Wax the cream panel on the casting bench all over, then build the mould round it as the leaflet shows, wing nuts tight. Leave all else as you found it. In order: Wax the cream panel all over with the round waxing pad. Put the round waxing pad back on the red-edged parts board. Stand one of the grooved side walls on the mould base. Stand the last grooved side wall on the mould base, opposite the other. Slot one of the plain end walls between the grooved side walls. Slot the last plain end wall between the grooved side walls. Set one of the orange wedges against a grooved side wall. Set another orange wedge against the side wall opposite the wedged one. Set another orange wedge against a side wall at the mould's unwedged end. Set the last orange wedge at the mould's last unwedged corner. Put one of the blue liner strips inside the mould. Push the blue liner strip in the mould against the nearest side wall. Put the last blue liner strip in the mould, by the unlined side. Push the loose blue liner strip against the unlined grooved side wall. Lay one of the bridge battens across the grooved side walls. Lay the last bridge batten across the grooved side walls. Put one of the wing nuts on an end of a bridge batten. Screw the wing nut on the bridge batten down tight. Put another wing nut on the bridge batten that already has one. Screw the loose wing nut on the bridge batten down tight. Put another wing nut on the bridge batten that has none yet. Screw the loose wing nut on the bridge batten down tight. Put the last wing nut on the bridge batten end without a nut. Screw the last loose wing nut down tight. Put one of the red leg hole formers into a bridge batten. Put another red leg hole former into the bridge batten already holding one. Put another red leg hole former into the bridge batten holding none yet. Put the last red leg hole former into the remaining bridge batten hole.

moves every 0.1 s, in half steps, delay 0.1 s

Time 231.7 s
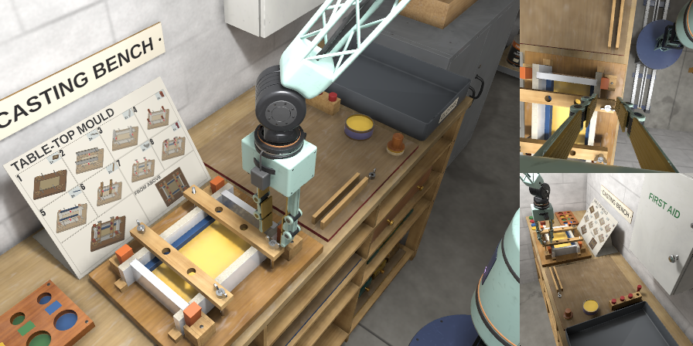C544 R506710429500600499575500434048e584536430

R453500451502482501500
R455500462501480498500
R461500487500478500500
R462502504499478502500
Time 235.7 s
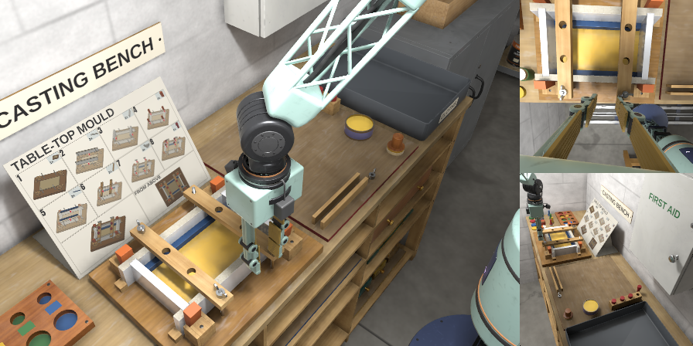C544 R499711412500600501572499569048e579539421

R460500541499478502500
R476500537499478502500
R498500532501480503500
R517500530502480501500
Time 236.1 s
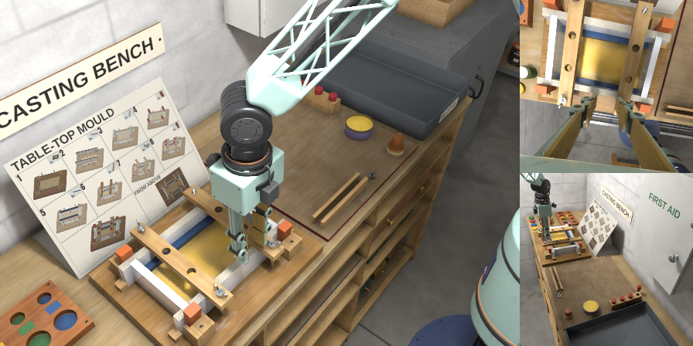C544 R493711419501600499561500579048e575542425

R529500526502478501500
R531500515502478501500
R544500498500480500500
R559500478500480500500
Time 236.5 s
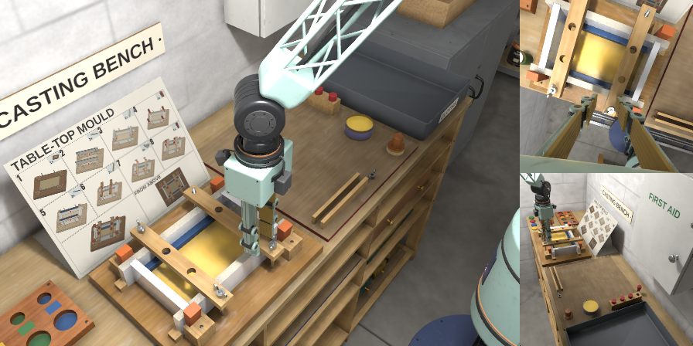C544 R499711424500600500548500588048e578540427

R562500466501480498500
R547498464501478498500
R515500488501484498500
R485500526499492497500
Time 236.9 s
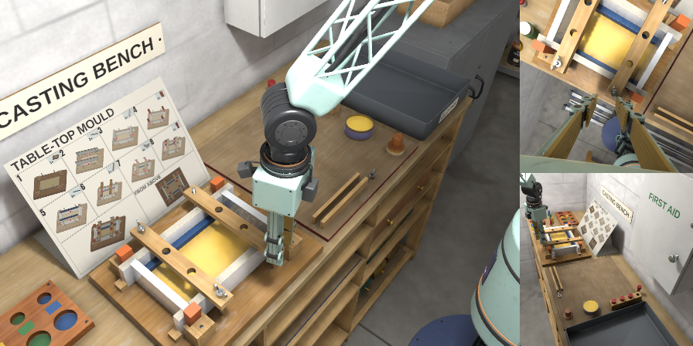C544 R509711417499600500534500594048e585536424

R474506545
R477516535
R490516512500512500466
R496510502502530501500
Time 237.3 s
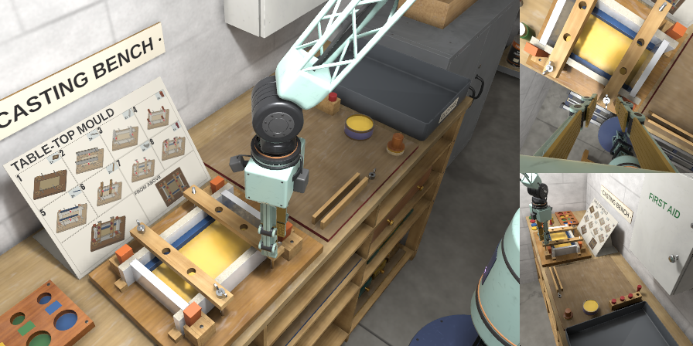C544 R505713424500600499533500594048e581537428

R500502500502550501500
R500500500500566500500
R498500499500576500500
R500500500500580500500
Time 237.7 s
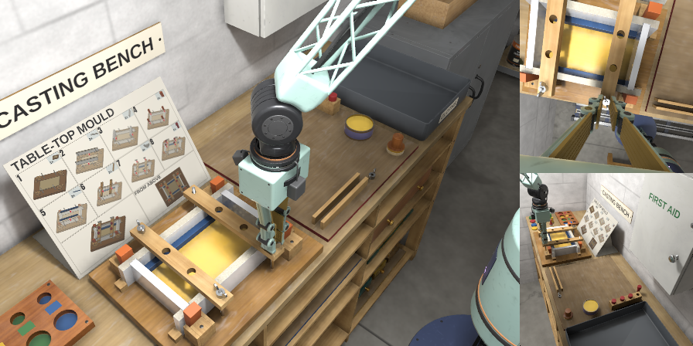C544 R505714424500600500566500575016e580538428

R500500500500574500500
R500500500500562500500
R500500500500542500500
hold
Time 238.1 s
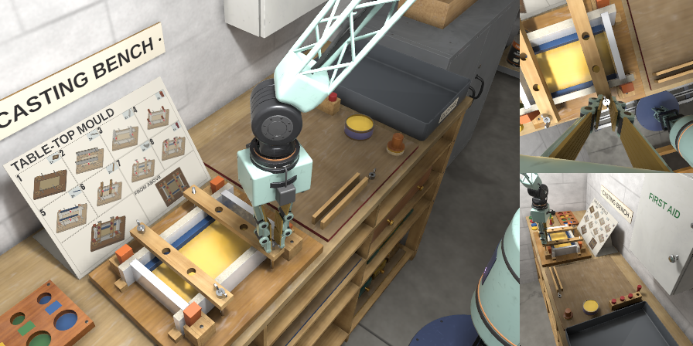C544 R505714424500600500593500537018e580538428

R500500500500512500500
hold
hold
hold
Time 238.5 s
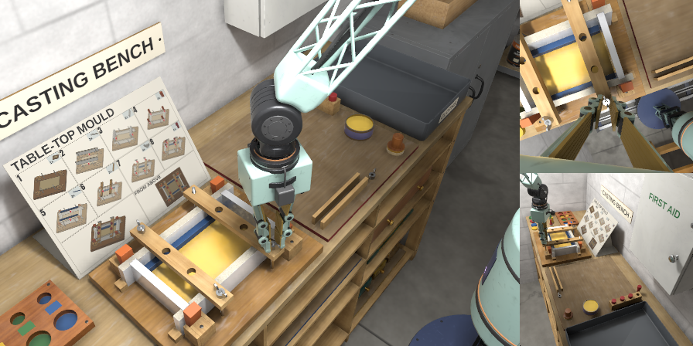C544 R505714424500600500593500536018e580538427

R500500500500512500520
hold
hold
hold
hold
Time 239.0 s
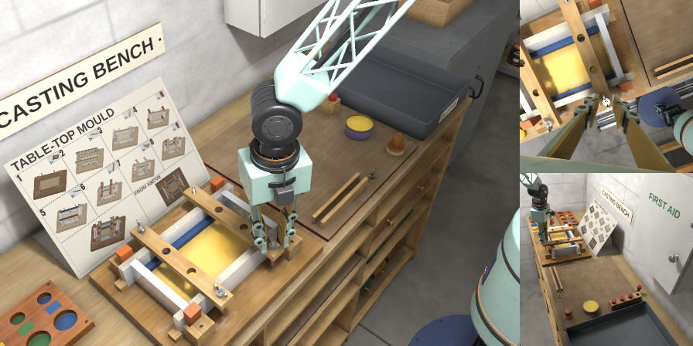C544 R505714424500600500595500533039e580538427

hold
R500494500
R500482500
R504470505
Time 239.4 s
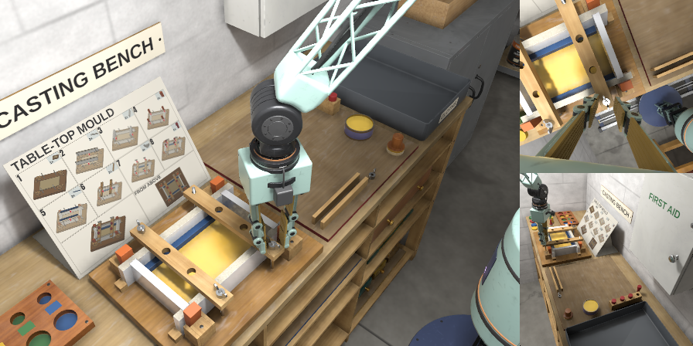C544 R505713424500600500595500531039e581538427

R510464511
R521470523500504500493
R533480538500510500500
R550490556500518500500
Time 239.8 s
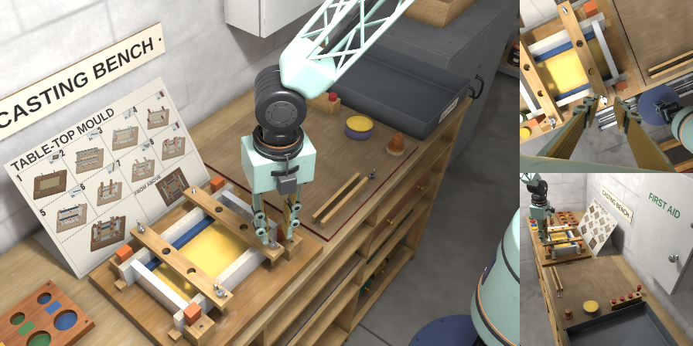C544 R507707426500600500595500530039e586534429

R562496570498524499500
R573498582501528498500
R575504586501530498500
R576506585502532497500
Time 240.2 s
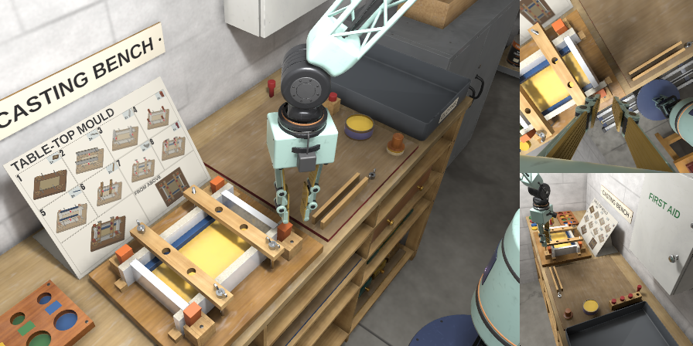C544 R519706440499600499599501515032e595530436

R578510586502532497500
R577512587504532498500
R578514586504532498500
R575516586505532496500
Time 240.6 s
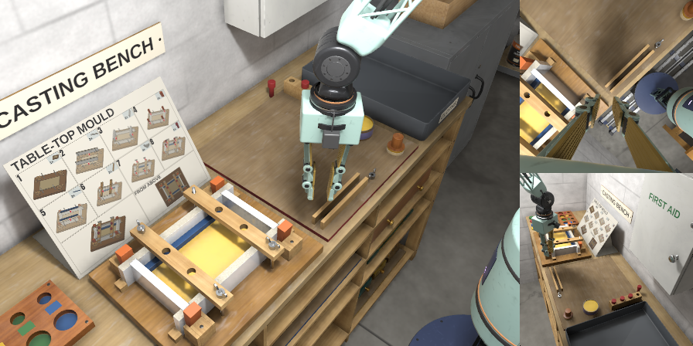C544 R534707457498600498600501492032e603527445

R574518585503530495500
R574520585503530495500
R576524585505530496500
R576526585505530496500
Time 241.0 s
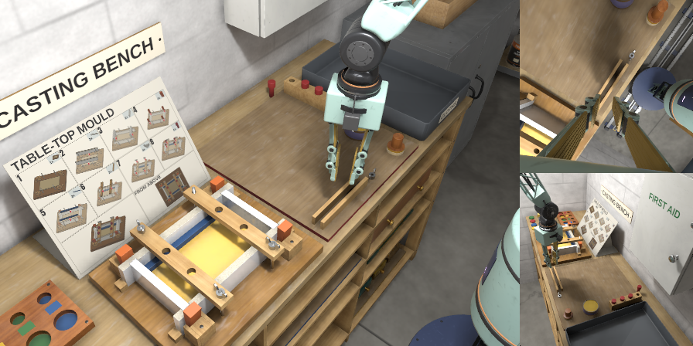C544 R550711475499600498596501471032e608525454

R575530584504530498500
R571534579504528498500
R561534568505524496500
R551538557505518496500
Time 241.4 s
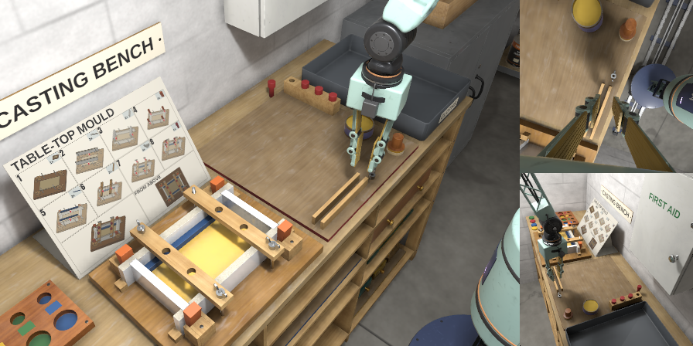C544 R565717491498600498587501451032e612526466

R539544546
R528546534
R514542516
R504530505
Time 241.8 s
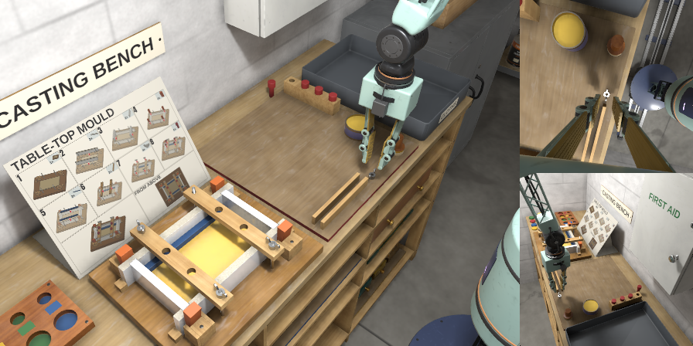C544 R574725501498600499583501444032e609530476

R500520500
R500510500
R498504499501500498500
hold
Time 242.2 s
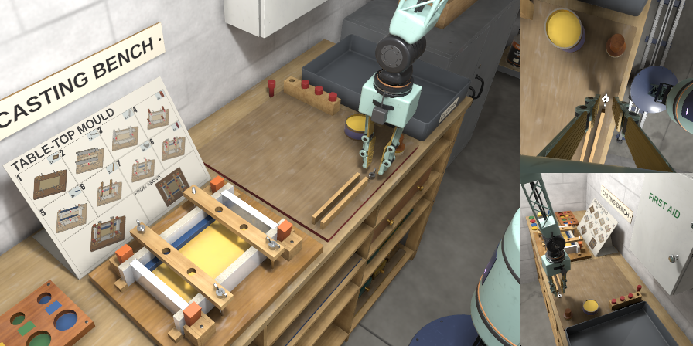C544 R574730502499600500583500444032e605533479

hold
hold
R499508502
R499518502
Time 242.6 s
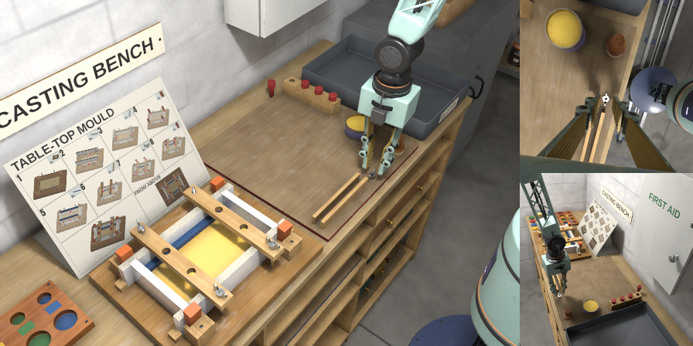C544 R574730502500600500583500444032e604533479

R499532502
R500536500
R497532501
R500520500
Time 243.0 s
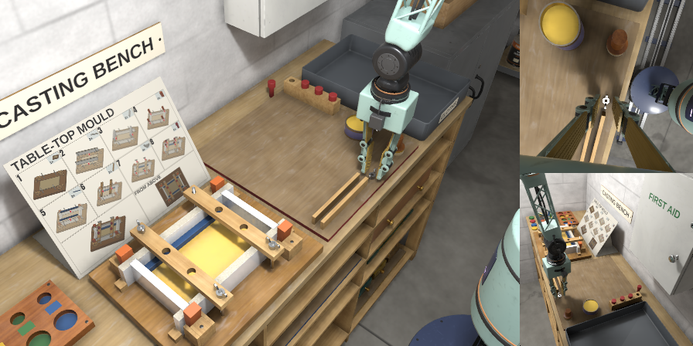C544 R574735502500600500583500444032e599537483

R500508500
hold
hold
R500500500500500500479
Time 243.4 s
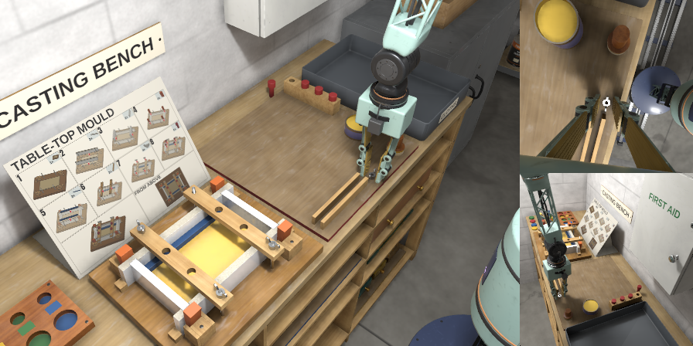C544 R574738502500600500583500444032e597539485

hold
hold
hold
hold
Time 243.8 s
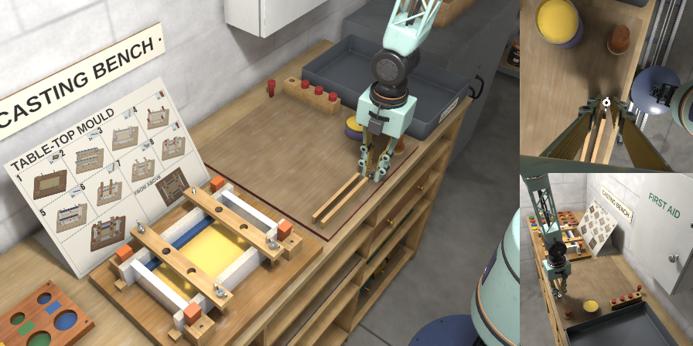C544 R574738502500600500583500444017e597539485

hold
hold
hold
R500494500
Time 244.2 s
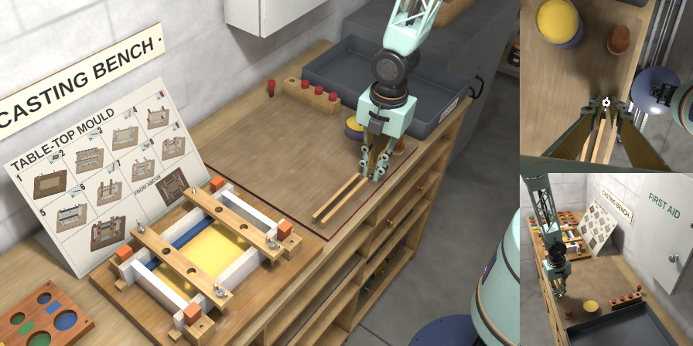C544 R574738502500600500583500444016e597539485

R500482500
R495458497
R484432495
R467416488500502500500
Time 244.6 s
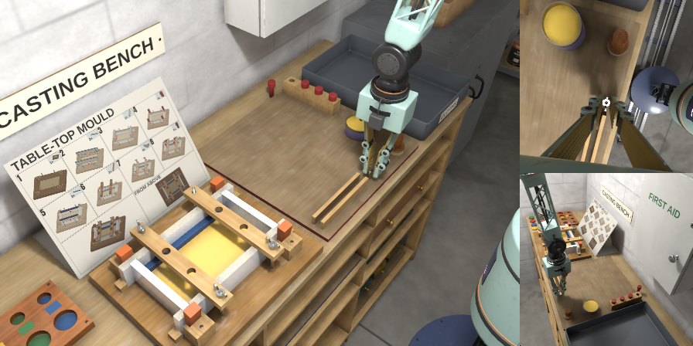C544 R573732501500600500583500444016e600536482

R443414482500506500500
R421424475498508499500
R407436471498512499500
R399448468497514501500
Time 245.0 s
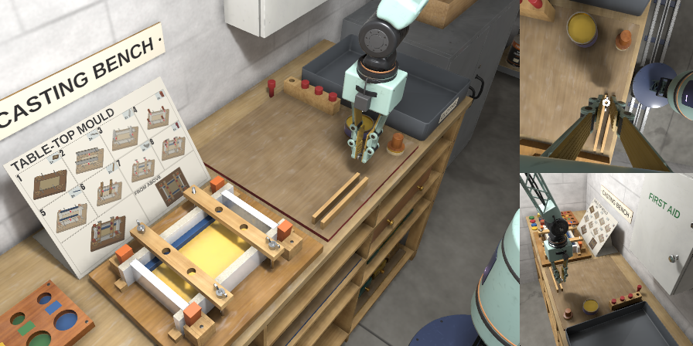C544 R561715498501600501580500441016e609528468

R396456466498514503500
R391464466498514503500
R388468466498516503500
R388474466498516503500
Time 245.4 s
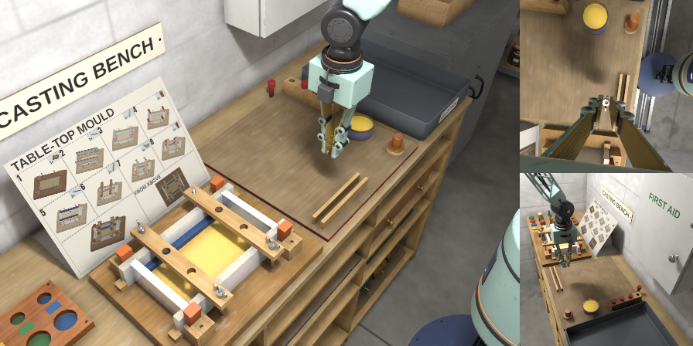C544 R540706491502600501574500432016e605528461

R388478466497516505500
R387482465497514505500
R385486464498516503500
R385488464500516504500
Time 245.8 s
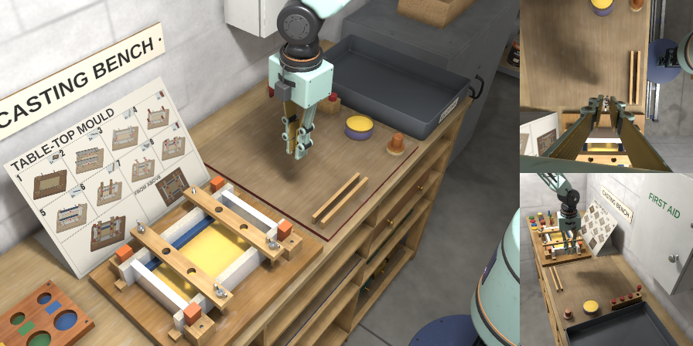C544 R517701484502600501566499425016e595532457

R385492464500516504500
R385494464500516504500
R385496464500516504500
R385500464500516504500
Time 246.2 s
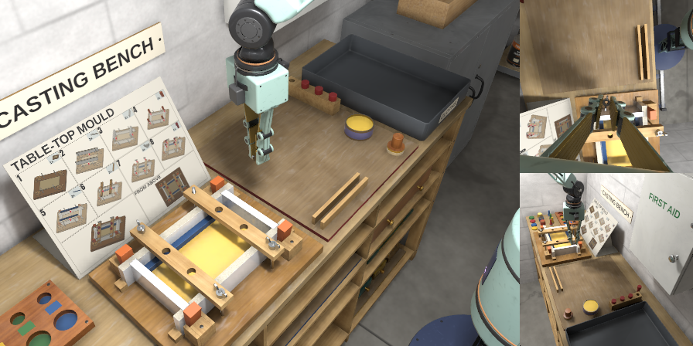C544 R494699477502600501556500417016e583538454

R387504465500514504500
R387508465500514504500
R388512466500514504500
R402520471500512504500
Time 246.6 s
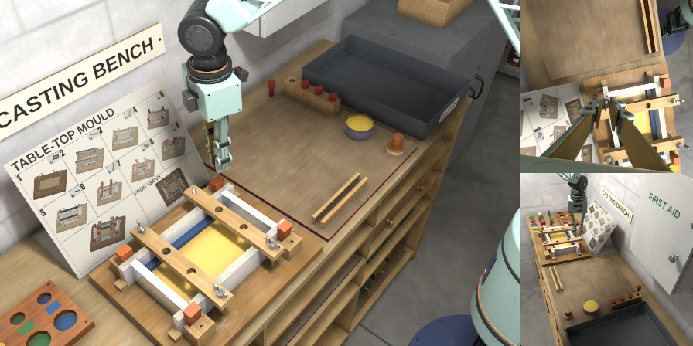C544 R471699470502600501547500412016e568548451

R426526479
R454532487
R478534493498500506500
R493532500
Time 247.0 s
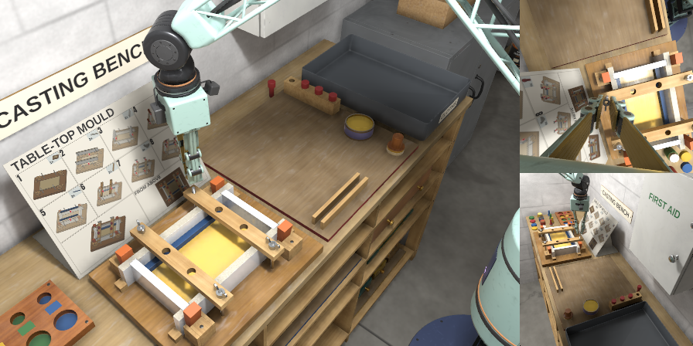C544 R458705466502600501544500410016e557558449

R502522501
R502512501
hold
hold
